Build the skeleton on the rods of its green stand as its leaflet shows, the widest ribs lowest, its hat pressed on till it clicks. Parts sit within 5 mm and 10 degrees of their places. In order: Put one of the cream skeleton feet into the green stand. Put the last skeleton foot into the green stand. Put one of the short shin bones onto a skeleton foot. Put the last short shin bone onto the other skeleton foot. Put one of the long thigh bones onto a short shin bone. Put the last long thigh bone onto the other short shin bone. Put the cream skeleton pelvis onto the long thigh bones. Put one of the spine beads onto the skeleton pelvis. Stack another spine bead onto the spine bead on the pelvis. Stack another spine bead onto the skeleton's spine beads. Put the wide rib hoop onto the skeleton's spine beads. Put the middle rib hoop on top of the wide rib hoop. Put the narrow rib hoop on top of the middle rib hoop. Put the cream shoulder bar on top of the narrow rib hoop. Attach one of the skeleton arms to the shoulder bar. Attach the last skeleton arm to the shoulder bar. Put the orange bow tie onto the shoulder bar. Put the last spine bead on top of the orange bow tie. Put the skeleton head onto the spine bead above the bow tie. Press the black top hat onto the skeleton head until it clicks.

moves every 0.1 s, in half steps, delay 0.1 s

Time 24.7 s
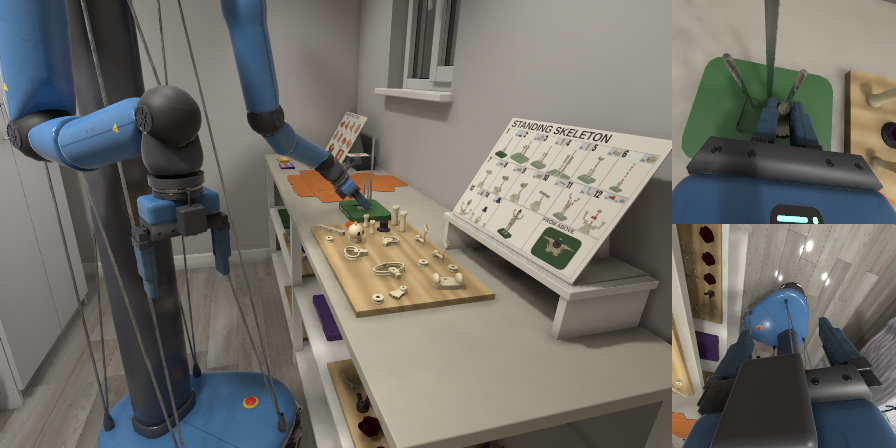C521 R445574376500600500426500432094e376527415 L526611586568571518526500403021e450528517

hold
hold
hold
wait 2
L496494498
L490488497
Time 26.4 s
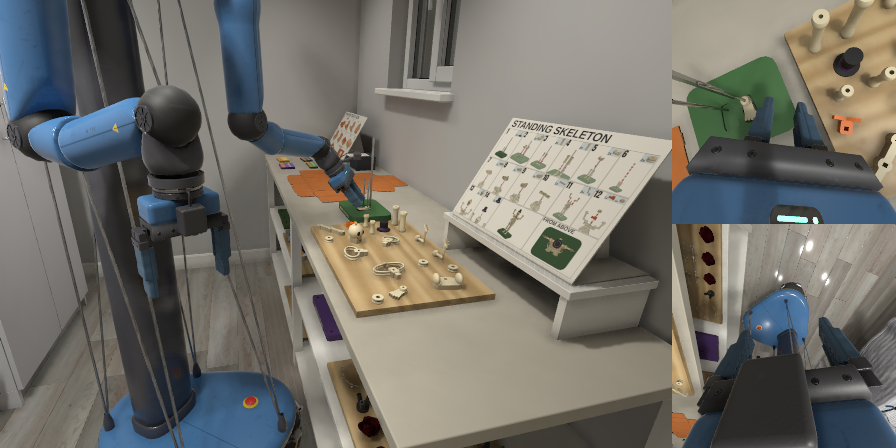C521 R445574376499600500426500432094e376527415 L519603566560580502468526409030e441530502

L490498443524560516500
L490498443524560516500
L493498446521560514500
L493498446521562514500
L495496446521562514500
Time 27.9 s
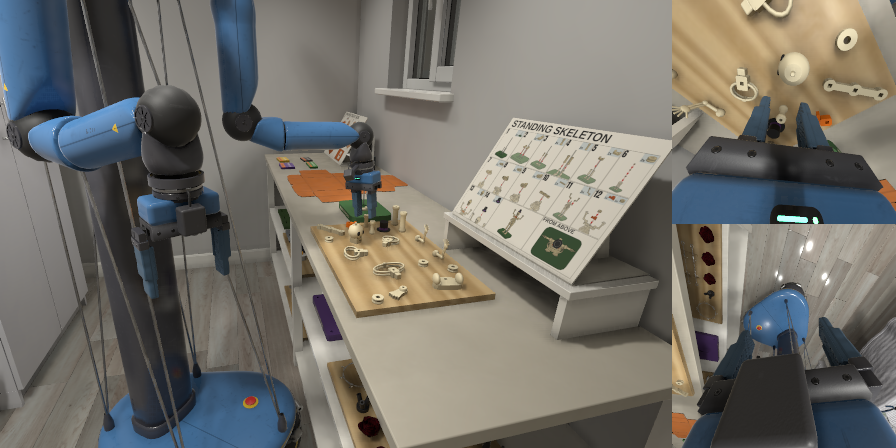C521 R445574376499600500426500432094e376527415 L520599521509600497425509566038e438530501

L521488442521560508500
L521490442519560508500
L521492444519560508500
L519494444519560508500
L519494444519562508500
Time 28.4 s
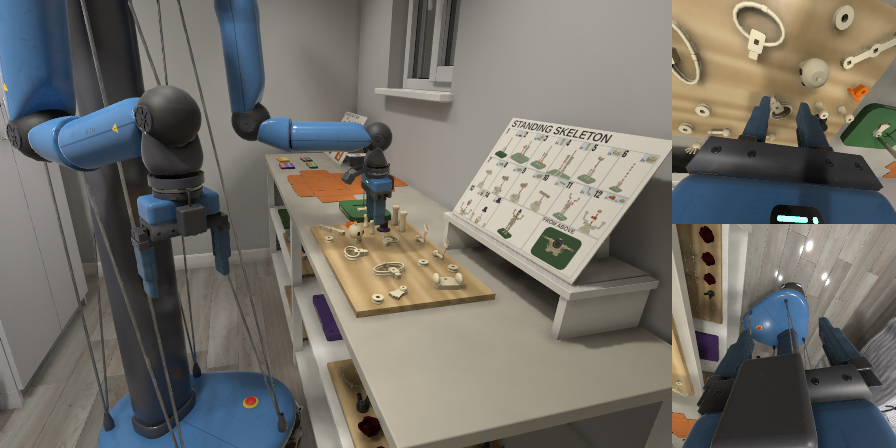C521 R445574376499600500426500432094e376527415 L526596505504599514474488596038e444530502

L517494444519562510500
L517496444519562510500
L515496444519562510500
L515496444519560510500
L513496443519560512500
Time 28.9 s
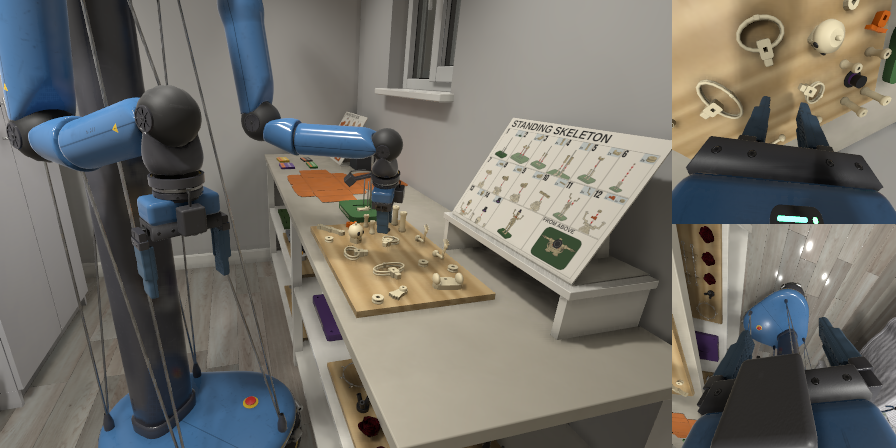C521 R445574376499600500426500432094e376527415 L531595490508595529534470589038e450529499

L511494443521562512500
L509494443521562512500
L508494441521560512500
L506494439523560514500
L504494439523560514500
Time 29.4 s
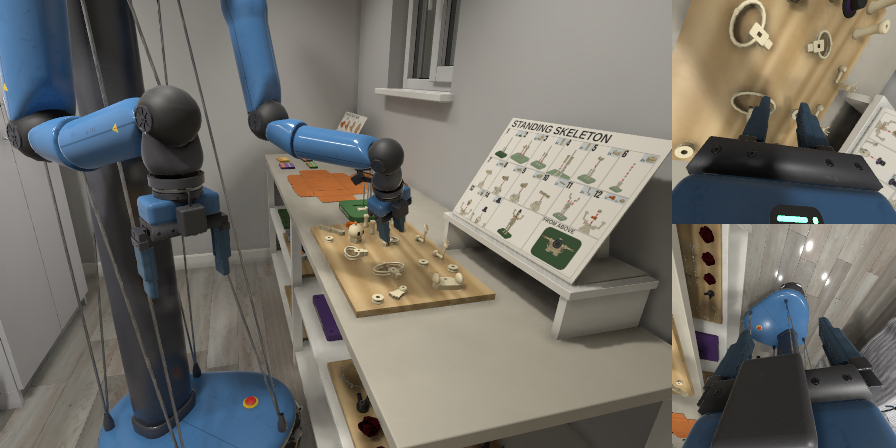C521 R445574376499600500426500432094e377527415 L533593473518589542579462547038e456528493

L502494440523556514500
L500494442523556514500
L498492442523554514500
L495492444523552514500
L495492446523550514500
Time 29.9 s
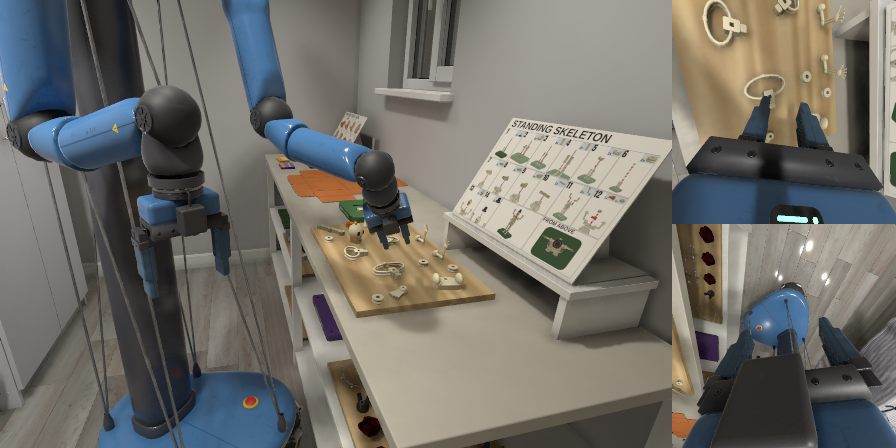C521 R445574376499600500426500432094e377527415 L533591457532582549595469490038e460526484

L495494452523544512500
L497496470513526507500
L497498490504510502500
hold
hold
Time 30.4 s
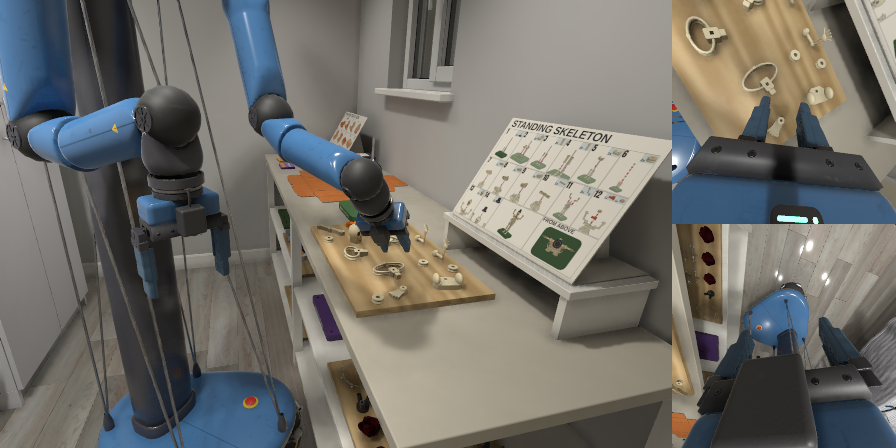C521 R445574376499600500426500432094e376527415 L532590448539577550590479461038e460525479

hold
hold
L498496478509516505500
L494494460519534510500
L492492459521536510500
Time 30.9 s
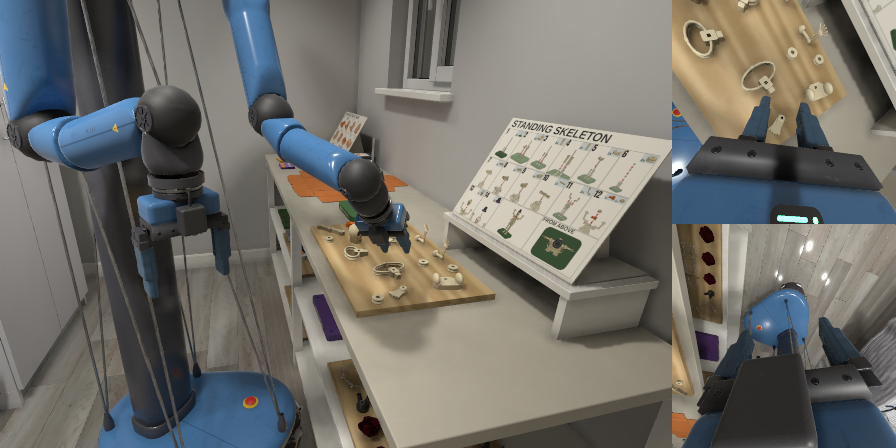C521 R445574376499600500426500432094e376527415 L532590446542576550587483453038e460524478

L491494467517528506500
L494496476511520505500
L497498486508514503500
L497498490506510503500
L497498488506510503500
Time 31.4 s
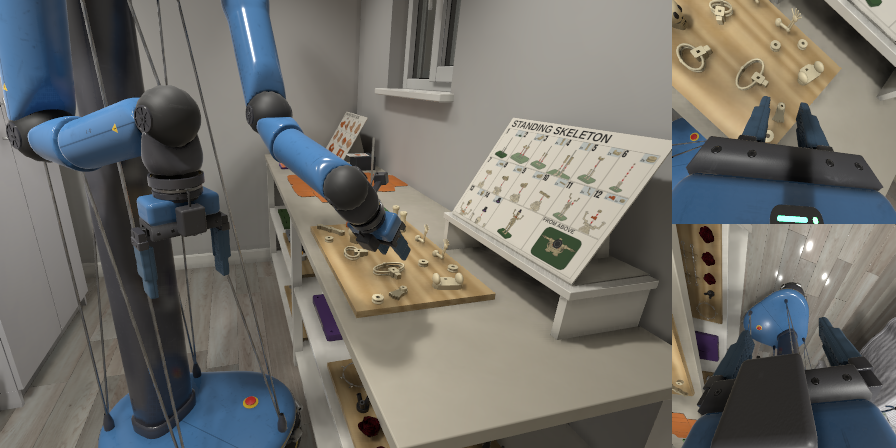C521 R445574376500600500426500432094e377527415 L530589438549572550575495434038e460523473

L497498488506510503500
L497496488506510501500
hold
hold
L500500500
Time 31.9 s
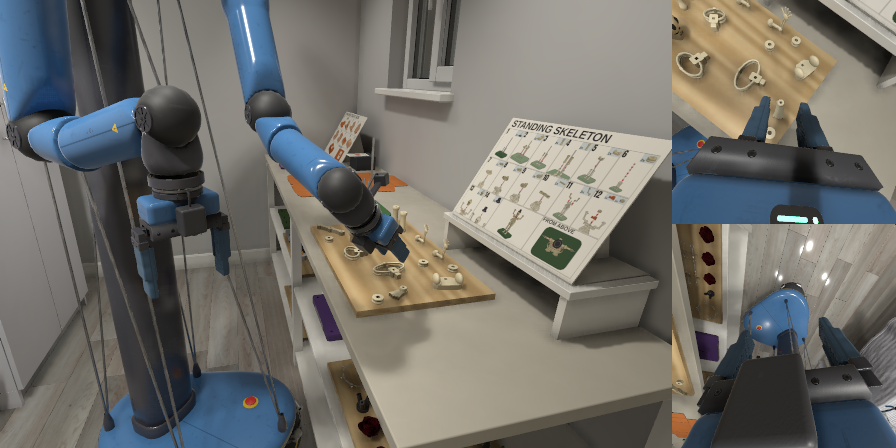C521 R445574376500600500426500432094e376527415 L530588436551570549570500428038e460522472

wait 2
R500510500e498510500 L500510500e500510500
R500526500e498526500 L500526500e500526500
R500540500e498538502 L500540500e502538500
R500546500e498540502 L500546500e502540498
R500546500e498540502 L500546500e502540498
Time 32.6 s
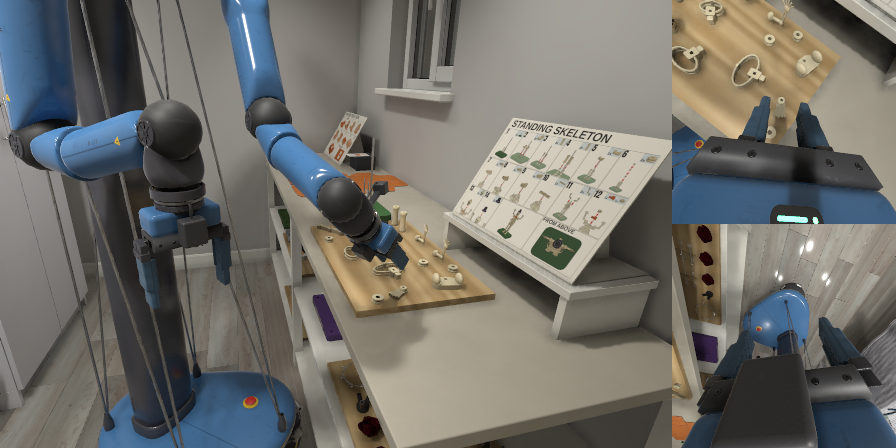C521 R445580376500600500426500432094e376532416 L530594436551570549570500428038e460527472

R500538500e498540500 L500538500e500540500
R500524500e500536500 L500522500e498538504
hold
R500498500
hold
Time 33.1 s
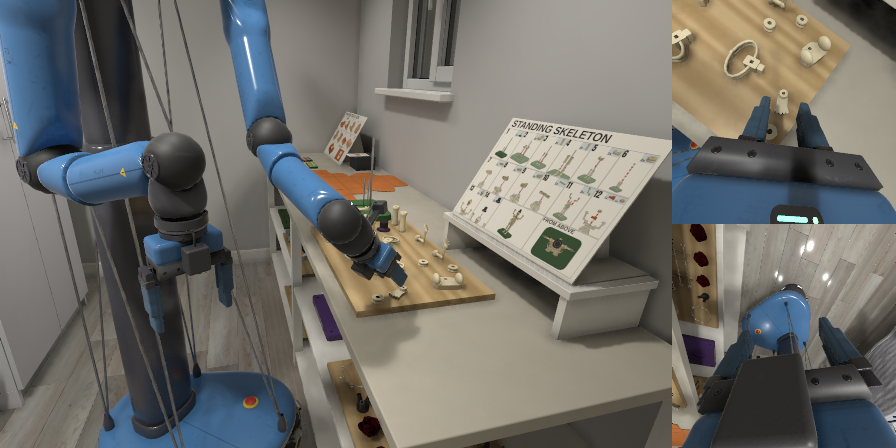C521 R445588376500600500426500432094e376541415 L530602436551570549570500428038e460536472

hold
hold
L502506502500500502500
L507512507
L513522515
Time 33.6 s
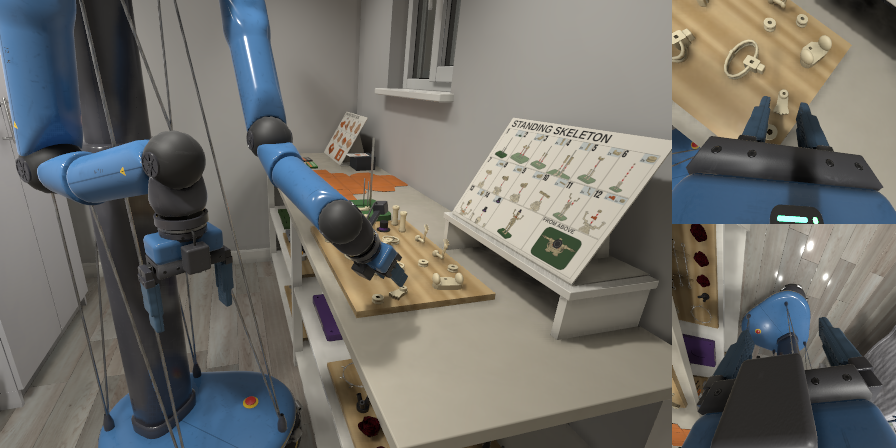C521 R445588376500600500426500432094e377541415 L530603436550571549570500428038e460536472

L520532520
L522534520
L520530520
L516522517
L511516511
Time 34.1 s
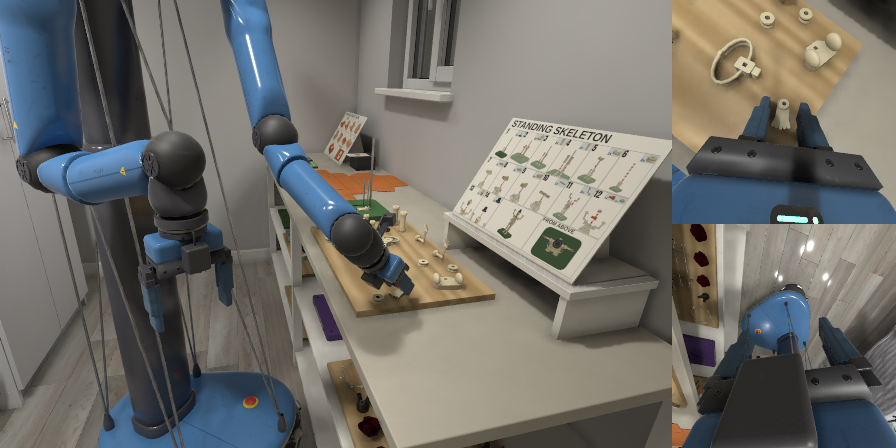C521 R445588376500600500426500432094e377541415 L535611442550571550570501428038e463535471

L507510505
L502504504
hold
hold
hold
L500500500500502500461
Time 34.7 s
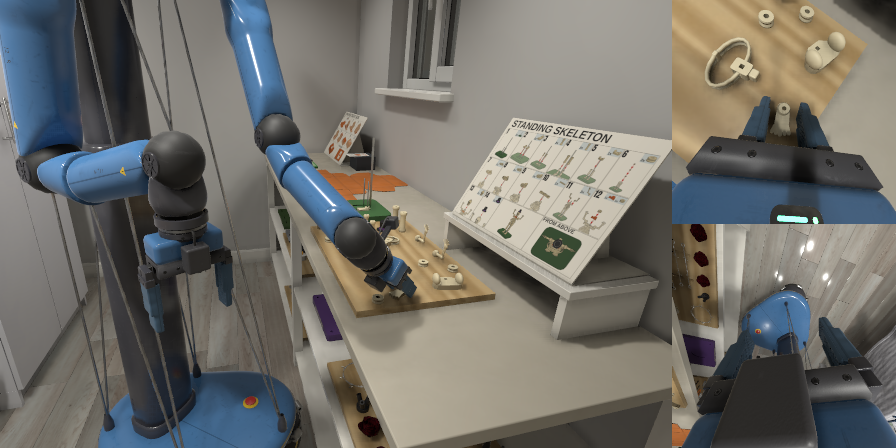C521 R445588376500600500426500432094e377541415 L537613443550571549570500428038e465534471

hold
hold
hold
hold
hold
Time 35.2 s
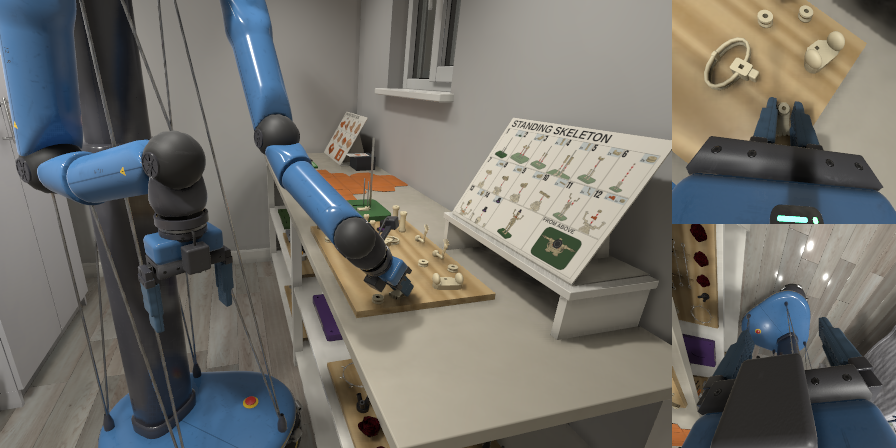C521 R445588376500600500426500432094e377541415 L537613443551571549569500428022e464535471

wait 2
L500494500
L500486500500498500500
L500474504498496500500
L503466510494490499500
L510474525485476493500
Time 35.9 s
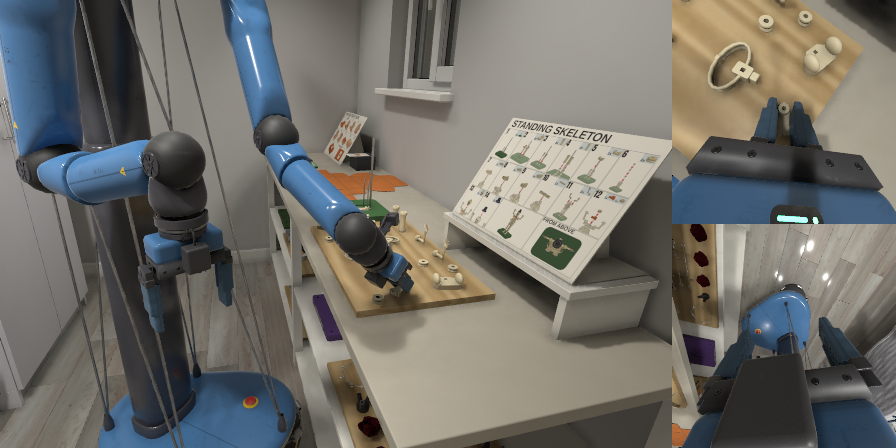C521 R445588376499600500426500432094e377541415 L537610443550571549570500429021e463535473

L518484538479462488500
L521490546475454486500
L519494550473450487500
L517494553472448485500
L517492553472444485500
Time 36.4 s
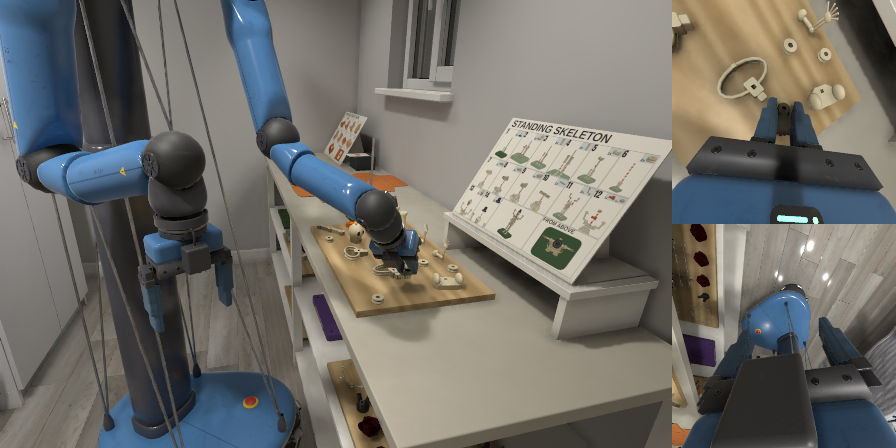C521 R445588376500600500426500432094e377541415 L541605453540577550589480460021e464537479

L515492555472442485500
L515492555474442482500
L513492555474442482500
L513492555474442482500
L512492557476440482500
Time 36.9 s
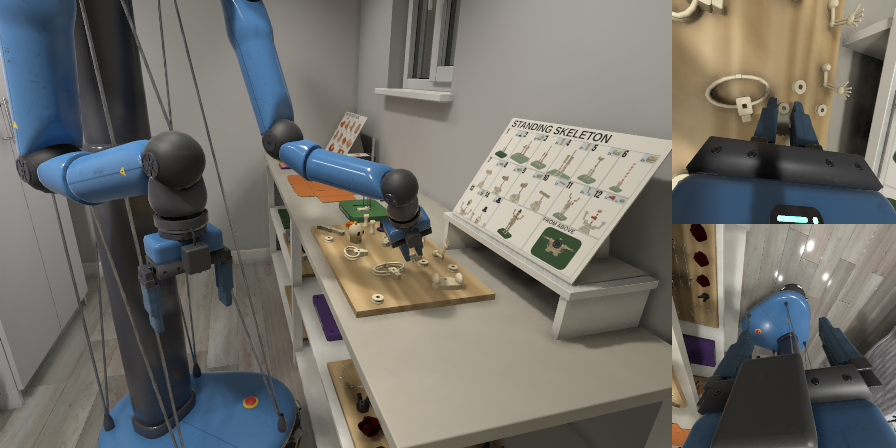C521 R445588376500600500426500432094e377541415 L546603468526585546591462519021e466538486

L510492559476440484500
L508490560476440484500
L506490560478440484500
L504490560478440484500
L502490560478438484500
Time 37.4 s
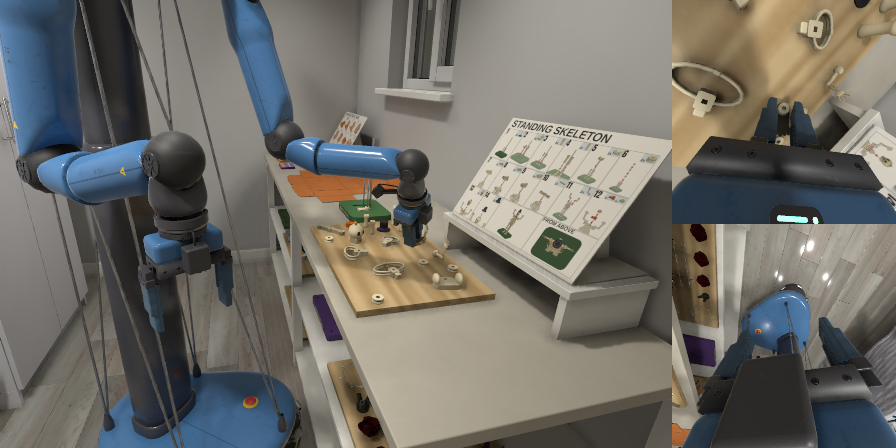C521 R445588376500600500426500432094e377541415 L548601484515592537557461573021e466540492

L502488562479438486500
L500488564479440486500
L498488564479440486500
L496488565481440486500
L494486565481438486500
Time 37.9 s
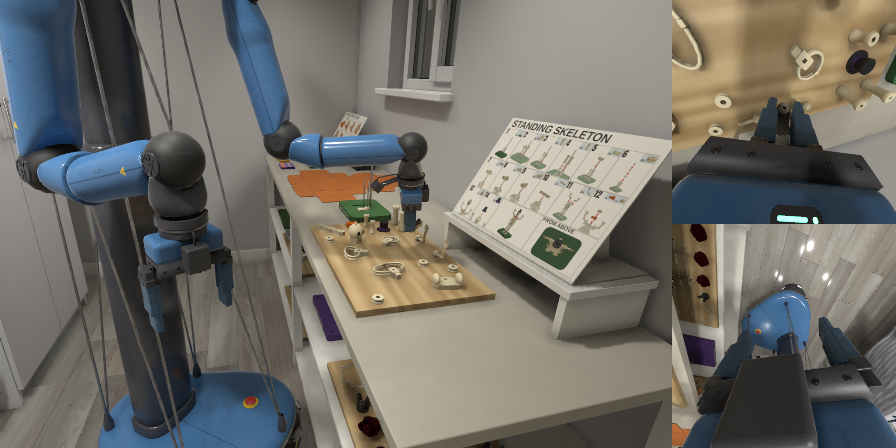C521 R445588376500600500426500432094e377541415 L548598502510597524500476597021e463541499

L490484565479438486500
L488484567479440488500
L486484568481440488500
L484482566481440488500
L482482566479440486500
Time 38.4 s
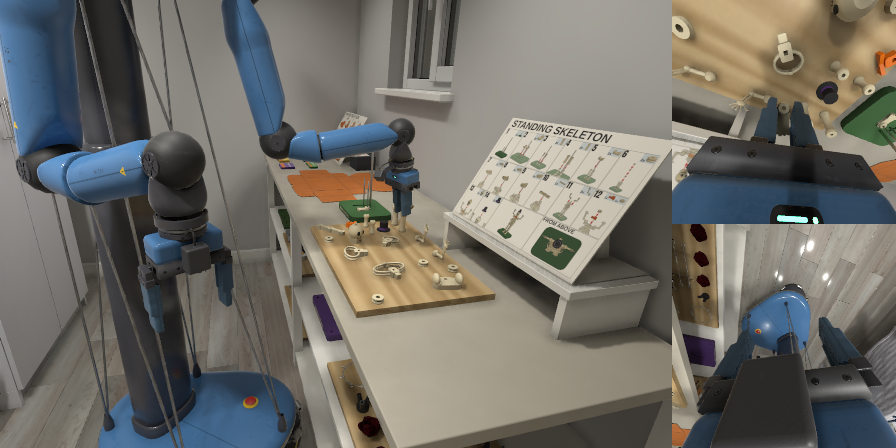C521 R445588376500600500426500432094e377541415 L546594520512599510443499582021e460542505

L482482566479438486500
L480482566479438486500
L478482564479440488500
L476484563479440488500
L476484563479440486500
